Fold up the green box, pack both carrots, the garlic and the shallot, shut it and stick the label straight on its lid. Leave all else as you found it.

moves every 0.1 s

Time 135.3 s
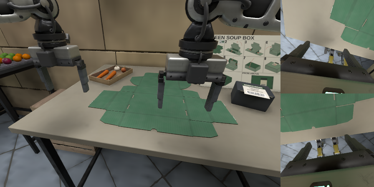C529 R528547314500600500599500489110e591503280 L443545335500600500599500489110e397501281 E506530

hold
R500498500 L500498500
R500494500e500494500 L500494500e500494500
R500489500e500488500 L500488500e500488500
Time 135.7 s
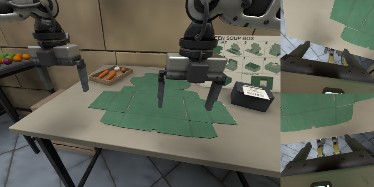C530 R528547314500600500599500489110e591504280 L443545335500600500599500489110e397502281 E506530

R500484500e500483500 L500483500e500483500
R500479500e500480500 L500479500e500480500
R500474500e499477500 L500474500e501477500
R500475500e499477500 L500475500e501478500
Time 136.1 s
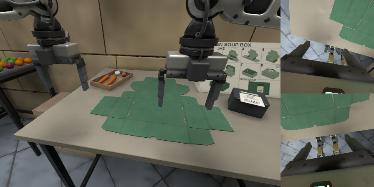C529 R528546314500600500599500489110e591504280 L443543335500600500599500489110e397502281 E506530

R500478500e500479500 L500479500e500479500
R500478500e500479500 L500479500e500479500
R500480500e500479500 L500480500e500479500
R500480500e500479500 L500480500e500479500
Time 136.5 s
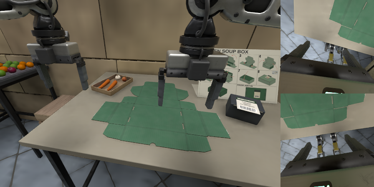C529 R528545314500600500599500489110e591503280 L443543335500600500599500489110e397502281 E506530

R500480500e500479500 L500480500e500479500
R500479500e500479500 L500479500e500479500
R500479500e500479500 L500479500e500479500
R500479500e500479500 L500479500e500479500
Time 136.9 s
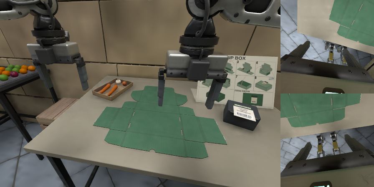C529 R528545314500600500599500489110e591503280 L443543335500600500599500489110e397502281 E506530

R500479500e500480500 L500479500e500480500
R500480500e500480500 L500480500e500481500
R500482500e500481500 L500482500e500481500
R500482500e500481500 L500482500e500481500
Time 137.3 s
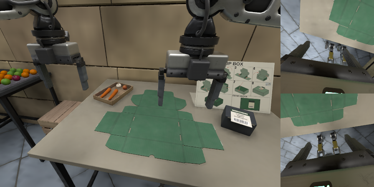C529 R528545314500600500599500489110e591503280 L443543335500600500599500489110e397501281 E506530

R500481500e500481500 L500481500e500481500
R500481500e500481500 L500481500e500481500
R500483500e500482501 L500483500e499481500
R500487500e501482501 L500487500e498482500
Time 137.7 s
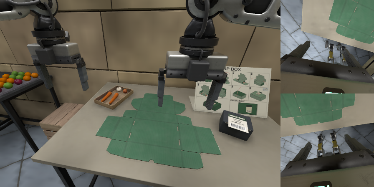C529 R528546314500600500599500489110e591504280 L443544335500600500599500489110e397502281 E506530

R500492500e501488501 L500492500e499488500
hold
hold
hold
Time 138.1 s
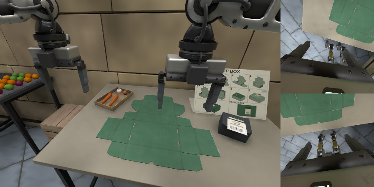C530 R528547314500600500599500489110e591503280 L443545335500600500599500489110e397501281 E506530

hold
hold
hold
L502500500500499499500
L507501500500498496500
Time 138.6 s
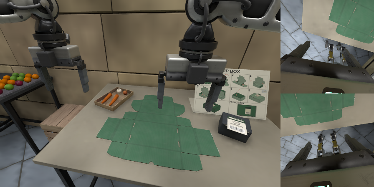C529 R528547314500600500599500489110e591503280 L443545335501600500599499490110e397501281 E506530

L512503499500496493500
L518503498499493490500
L523503498498491488500e498502499
L529502497498489485500e498502499
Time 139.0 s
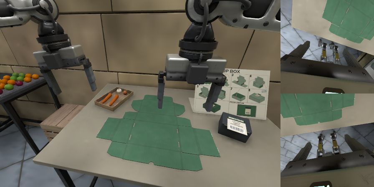C529 R528547314500600500599500489110e591503280 L451546335515599499599485499110e396502281 E506530

L534500497497487482500e496505499
L537497496494484478500e495507500
L541493495491481476500e495507499
L543487495488478474500e495508500
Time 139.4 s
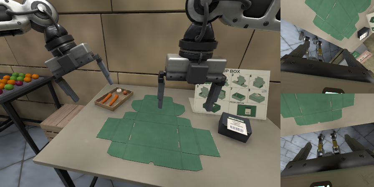C529 R528547314500600500599500489110e591503280 L467545333544590498587458525110e394505281 E506530

L544482496484476472500e494509499
L542476498480474470500e493509498
L539470501476472469500e493510498
L534465504471471468500e493510498
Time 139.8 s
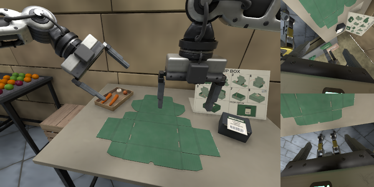C529 R528547314500600500599500489110e591503280 L485535332578562500546442567110e392508280 E506530

L527462509466471467500
L519460515461470466500
L510462521457470465500
L501466526454471464500
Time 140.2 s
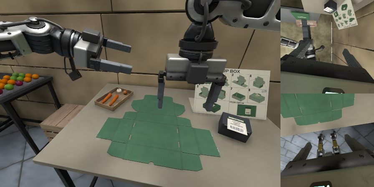C529 R528547314500600500599500489110e591503280 L494518338596521517486485598110e389513279 E506530

L492474531450472464500
L483483534447474463500
L477494535446475462500
L473507534445475462500
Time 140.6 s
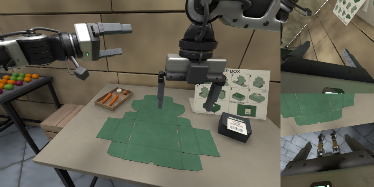C529 R528547314500600500599500489110e591503280 L488511352586496550466569564110e386518277 E506530

L470520530444476463500
L468531524445476463500e494509495
L467541517447475464500
L467550509448473467500
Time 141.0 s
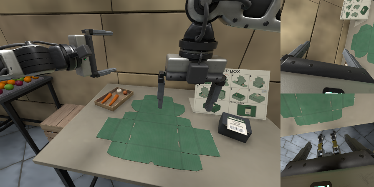C529 R528547314500600500599500489110e591503280 L474524363562509578509598482110e383523276 E506530

L468558499449472470500
L468564489452471474500
L468568480454471480500
L469568472456471486500
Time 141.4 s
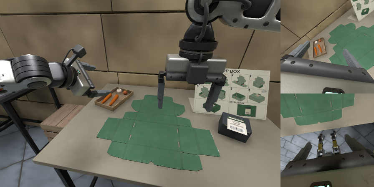C529 R528547314500600500599500489110e591503280 L460551359538549579560552439110e381527273 E506530

L471564463459472490500
L474556457463473493500
L476548453466475496500
L479540452468477499500
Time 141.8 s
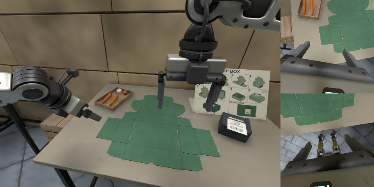C529 R528547314500600500599500489110e591503280 L449576341519584551587510452110e379529271 E506530

L482532452471480501500
L484524455475483503500
L486518460479485504500
L489513465482488504500
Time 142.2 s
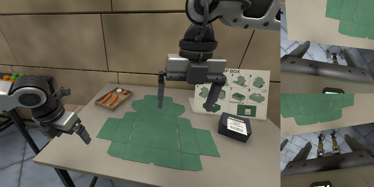C529 R528547314500600500599500489110e591503280 L441587321506598519597499476110e379531270 E506530

L491509471485490503500
L493505477489492503500
L495503484492495502500
L497502491495498501500
